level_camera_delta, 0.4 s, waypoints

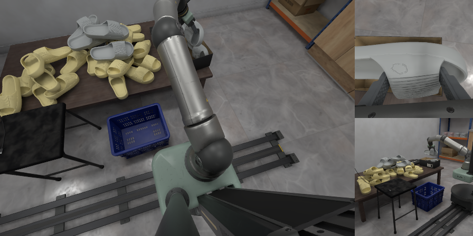R 84 508 827, 46 84 30, 51 3 -86, 74. Base. Camera 1126, 0 91 42, 100 0 0

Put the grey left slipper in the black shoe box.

R496573531501499495490 B500500500
